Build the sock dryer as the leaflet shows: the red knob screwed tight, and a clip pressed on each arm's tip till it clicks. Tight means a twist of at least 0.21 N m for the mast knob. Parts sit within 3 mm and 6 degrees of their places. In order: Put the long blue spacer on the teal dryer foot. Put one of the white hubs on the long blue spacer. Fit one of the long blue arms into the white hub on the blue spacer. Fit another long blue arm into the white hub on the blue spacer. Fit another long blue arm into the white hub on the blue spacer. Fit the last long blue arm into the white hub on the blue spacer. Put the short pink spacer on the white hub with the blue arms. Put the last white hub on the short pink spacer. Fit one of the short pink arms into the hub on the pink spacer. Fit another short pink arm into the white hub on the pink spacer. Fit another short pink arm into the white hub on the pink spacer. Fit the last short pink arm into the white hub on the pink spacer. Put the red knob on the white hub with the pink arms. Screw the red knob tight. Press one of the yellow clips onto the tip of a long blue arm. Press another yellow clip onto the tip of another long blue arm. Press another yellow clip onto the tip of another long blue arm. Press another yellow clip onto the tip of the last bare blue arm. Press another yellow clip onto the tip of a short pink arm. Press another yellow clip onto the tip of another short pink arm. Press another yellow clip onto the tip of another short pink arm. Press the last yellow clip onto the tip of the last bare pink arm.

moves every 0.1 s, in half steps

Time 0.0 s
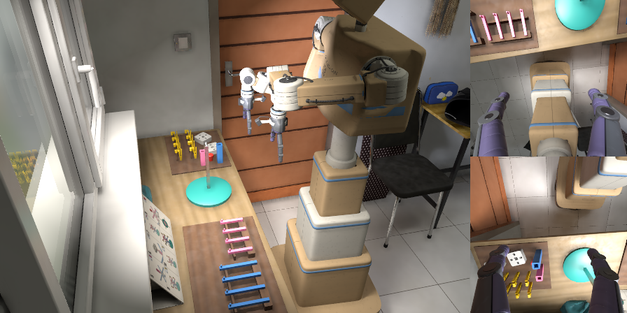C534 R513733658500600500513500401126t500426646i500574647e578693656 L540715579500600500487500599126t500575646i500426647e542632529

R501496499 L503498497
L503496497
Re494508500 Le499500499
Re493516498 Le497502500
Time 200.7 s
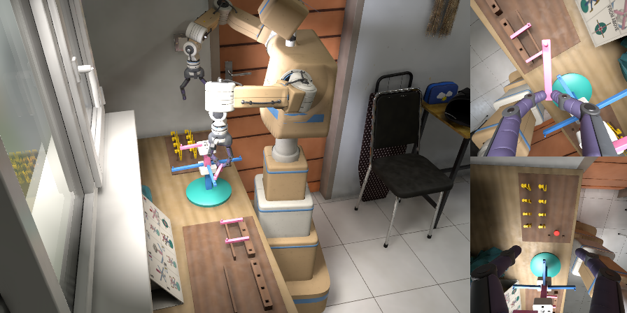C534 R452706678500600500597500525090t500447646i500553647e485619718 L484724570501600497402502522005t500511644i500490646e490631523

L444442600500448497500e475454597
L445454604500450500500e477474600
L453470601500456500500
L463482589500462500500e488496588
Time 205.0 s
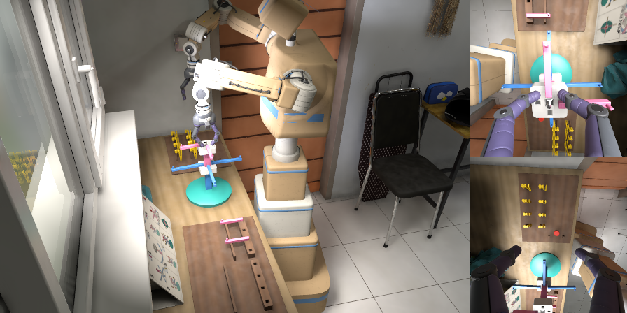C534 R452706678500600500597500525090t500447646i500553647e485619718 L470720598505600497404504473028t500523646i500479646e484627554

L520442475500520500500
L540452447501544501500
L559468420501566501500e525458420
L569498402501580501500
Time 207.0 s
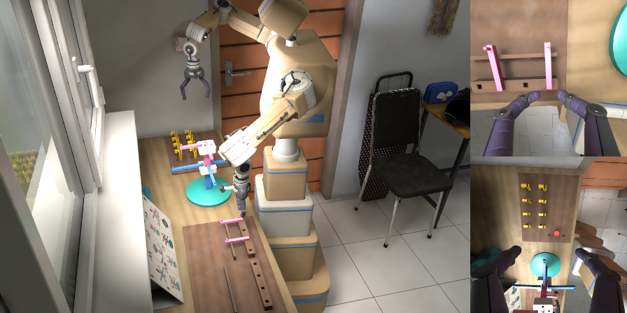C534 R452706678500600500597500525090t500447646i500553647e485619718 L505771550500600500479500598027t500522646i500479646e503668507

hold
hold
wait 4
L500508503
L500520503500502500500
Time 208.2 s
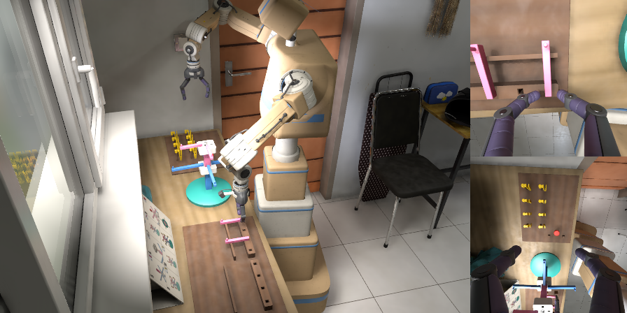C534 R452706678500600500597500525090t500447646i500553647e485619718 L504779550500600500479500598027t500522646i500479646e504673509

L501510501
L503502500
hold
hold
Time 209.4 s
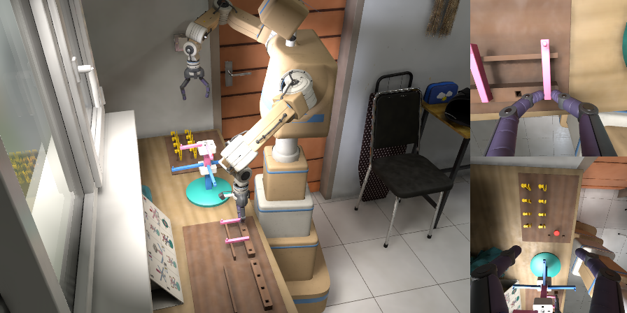C534 R452706678500600500597500525090t500447646i500553647e485619718 L504781550500600500479500598010t500511646i500486647e504674509

Lt500489495i500517493
Lt500478487i500533480
L501498501t500469479i500543468
hold
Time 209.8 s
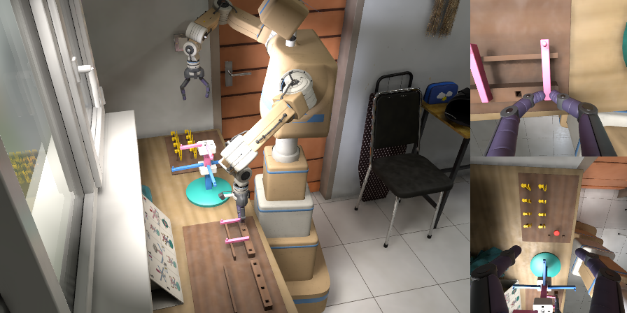C534 R452706678500600500597500525090t500447646i500553647e485619718 L504781550500600500479500598005t500509645i500487646e504674509

Lt500470481i500543469
hold
L501496501
L501486501
L501474501
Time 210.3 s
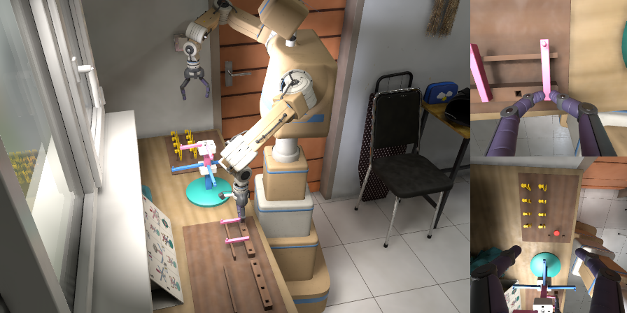C534 R452706678500600500597500525090t500447646i500553647e485619718 L504780550500600500479500598005t500509645i500487646e504673509

L503468500
L503468500
L500466500
L501466501
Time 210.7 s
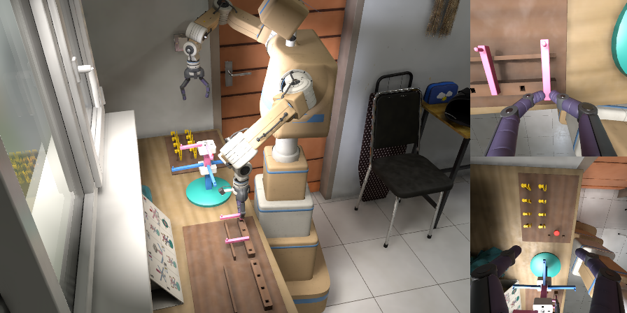C534 R452706678500600500597500525090t500447646i500553647e485619718 L504774550500600500479500598005t500509645i500487646e504669507

L501462501499496499500
L501458504499490499500
L496446513500470500500
L490438521500448500500
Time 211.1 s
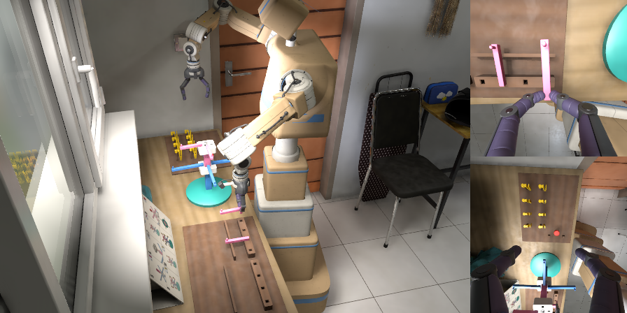C534 R452706678500600500597500525090t500447646i500553647e484619718 L504765552500600500470500595005t500509645i500487646e502665506

L485430531497428500500
L483430537496416499500e456458538
L483432539499410499500e460456545
L482434542499408499500t500471482i500544468e461450543
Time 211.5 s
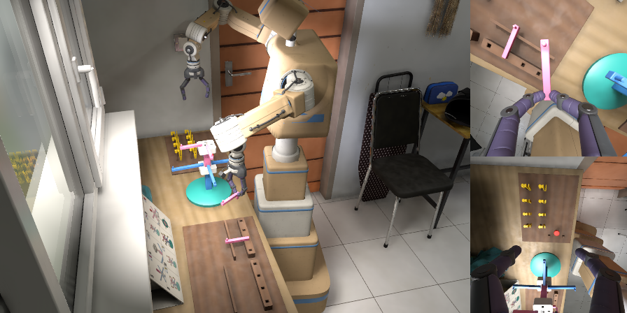C534 R452706678500600500597500525090t500447646i500553647e485619718 L500751558500600499423500564005t500509645i500487646e495657513

L482434542499408499500e463438548
L481434544499410499500e467432549
Re497504497 L480432545497408497500e472426552
L480432548497408497500e480432548
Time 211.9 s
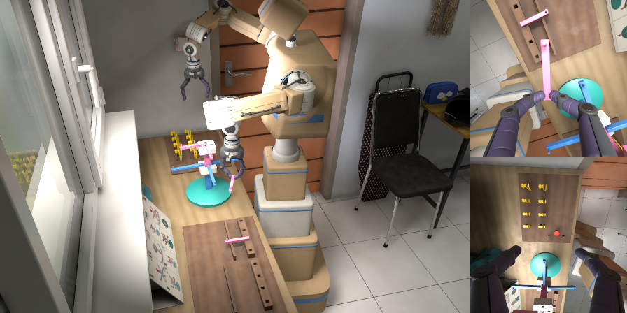C534 R452706678500600500597500525090t500447646i500553647e485619718 L496738567501600499400501504005t500509645i500487646e488643523

L478432552499408499500e487442544
L479432556500410497500e492440541
L475430560500410497500e497434545
L472432566501408499500e499442551
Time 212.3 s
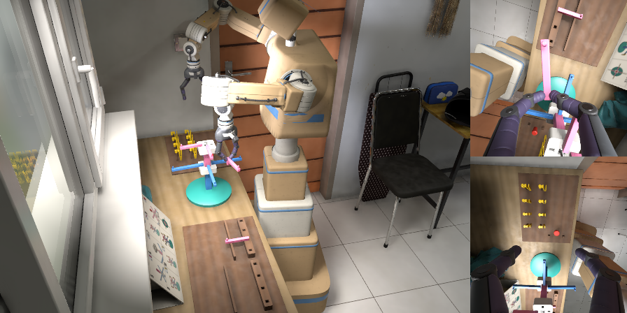C534 R452706678500600500597500525090t500447646i500553647e484619718 L491723579503600499419502442005t500509645i500487646e486629533

L465442573500408500500e495464552
L459452579501408499500
L457472579501410499500e491494562
L455490572501412499500e493494565
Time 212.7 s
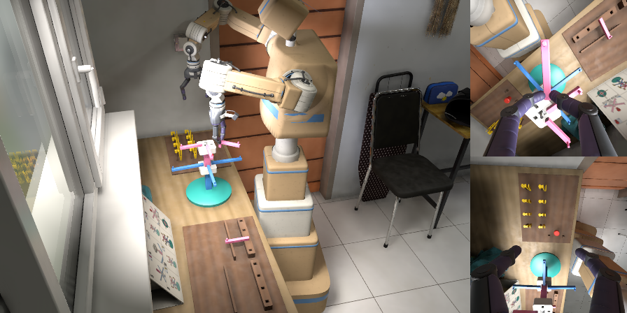C534 R452706678500600500597500525090t500447646i500553647e484619718 L483714595504600502471503404005t500509645i500487646e485624545

L460502559500420500500e494504556
L467506546501432501500e494514542
L478508529501452501500
L486504517501466501500
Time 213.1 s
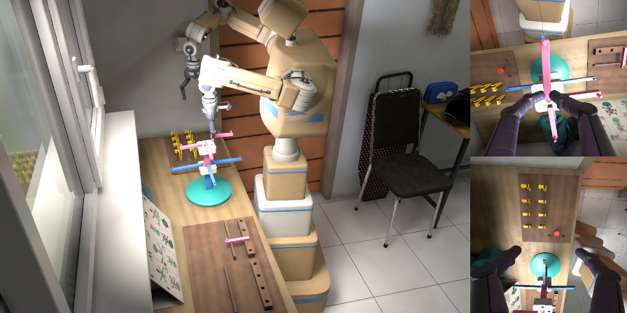C534 R452706678500600500597500525090t500447646i500553647e484619718 L475715606503600503520502402005t500509645i500487646e484625555

L494502506501482501500
hold
hold
hold
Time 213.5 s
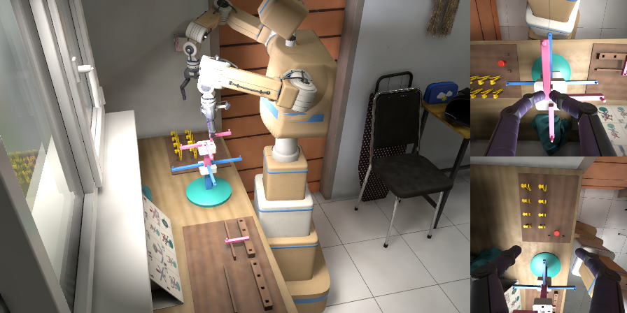C534 R452706678500600500597500525090t500447646i500553647e485619719 L474716607503600504528503404005t500509645i500487646e484626556

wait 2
L504498496
hold
L504498496
hold
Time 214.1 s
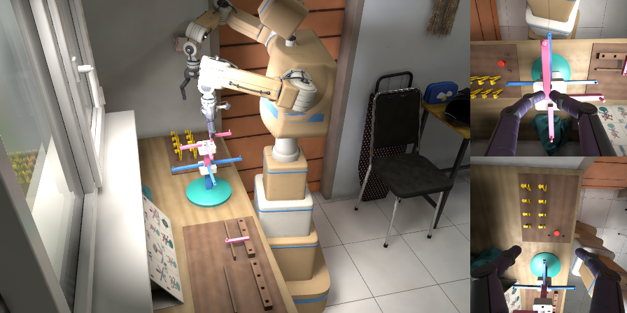C534 R452706678500600500597500525090t500447646i500553647e484619719 L474716607502600504528503404005t500509645i500487646e484626555

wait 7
L503500497t500472483i500544467
L503506494499500501500
L504508493
L506510494
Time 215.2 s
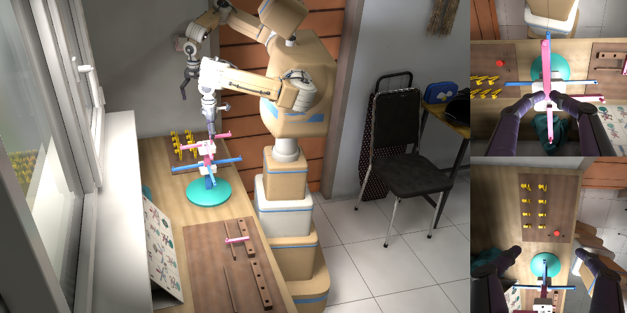C534 R452706678500600500597500525090t500447646i500553647e484619719 L474717606502600503527503404005t500509645i500488646e484627555

L506510497500498503500
L503510497
L503508497
L501508499
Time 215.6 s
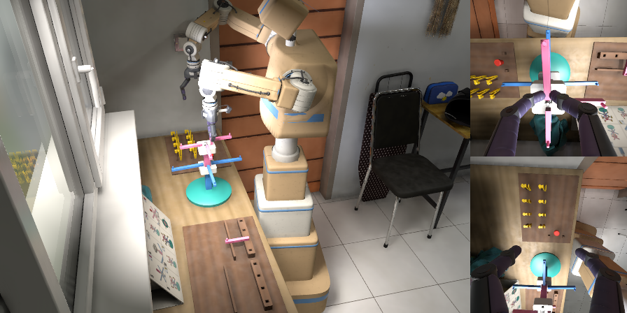C534 R452706678500600500597500525090t500447646i500553647e484619719 L475720606501600503528503404005t500509645i500488646e484628555

L501510499
L504510499
L504510499
L503510497
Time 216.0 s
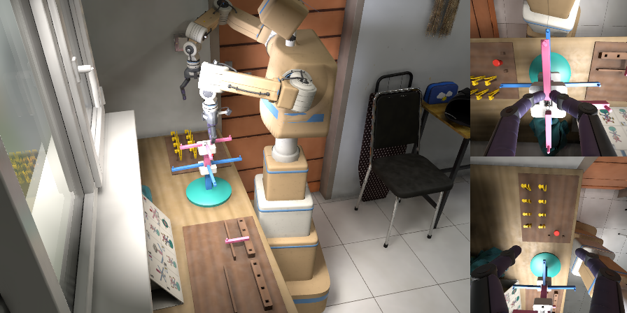C534 R452706678500600500597500525090t500447646i500553647e485619719 L475722606501600503528503404005t500509645i500488646e483630556

L501510499
L501506499
hold
L503500497
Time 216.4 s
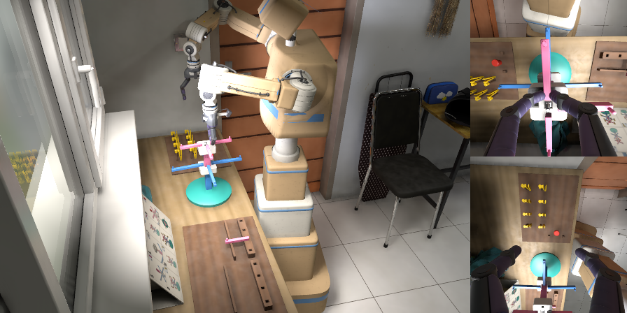C534 R452706678500600500597500525090t500447646i500553647e485619719 L474724606501600503528503404005t500509645i500488646e483631556

hold
hold
hold
L503498497t500483492i500528485
Lt500498499i500503499
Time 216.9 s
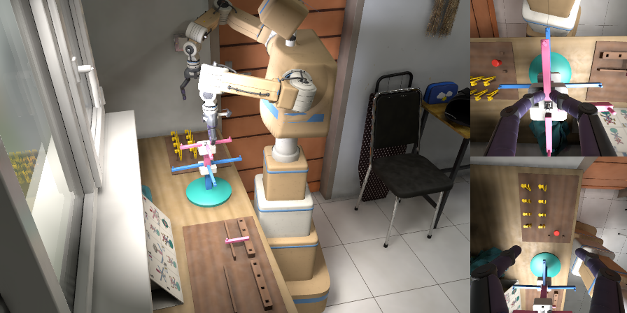C534 R452706678500600500597500525090t500447646i500553647e484619718 L475724606501600503528503404006t500509645i500487646e483631556

Lt500502500i500498500
L501498499t500504500i500497500
L501496499t500510500i500492500
L504494499t500511500i500491500
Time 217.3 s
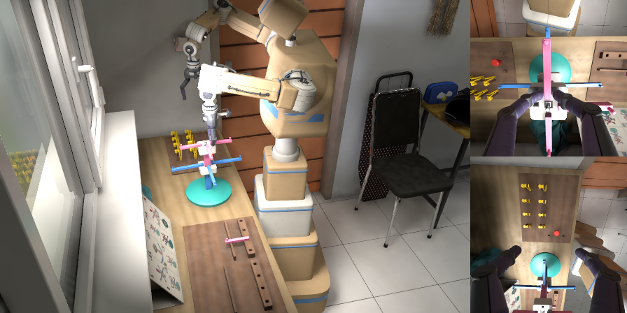C534 R452706678500600500597500525090t500447646i500553647e484619718 L474724606501600503528503404019t500517645i500482646e483631556

L504478499i500495500
L504462496500502500500t500503500
L509446486500512500500
L517440472500528500500
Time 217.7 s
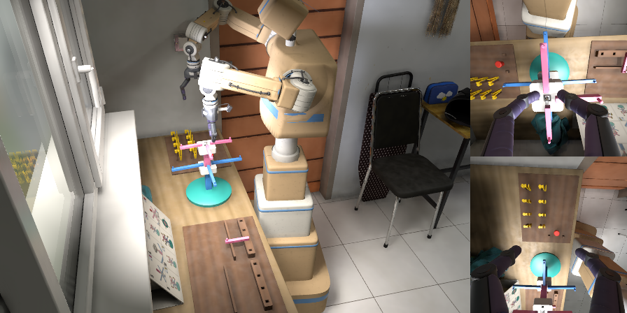C534 R452706679500600500597500525090t500447646i500553647e484619719 L475715604501600503522503403028t500522645i500478646e484627554

L529454447500556500500
L539478423499578499500e516470434
L542504406499592499500e518484424
L542528400499598499500e517502420
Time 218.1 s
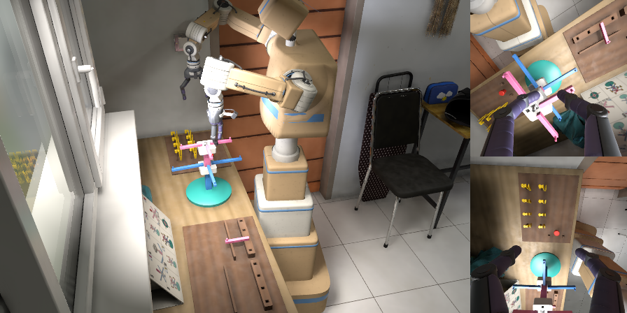C534 R452706678500600500597500525090t500447646i500553647e484619719 L482713588502600502467503406028t500522645i500478646e487620540

L540550400500596500500e515522424
L537564397499596501500
L535572401499594501500
L534576406499592501500
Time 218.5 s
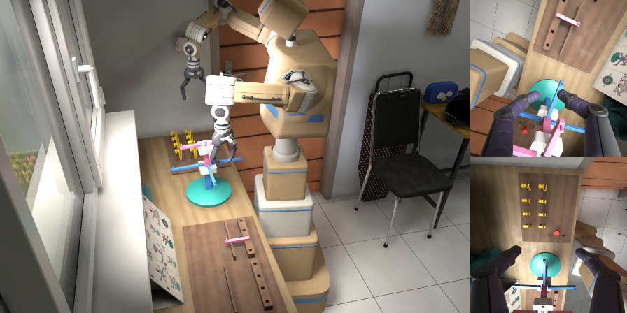C534 R452706678500600500597500525090t500447646i500553647e485619719 L489727567502600501414502448028t500522645i500478646e490627524

L535582407499594501500
L534582411499592501500e535578427
L535586413500596503500e548584420
L535586416500596503500e563582422
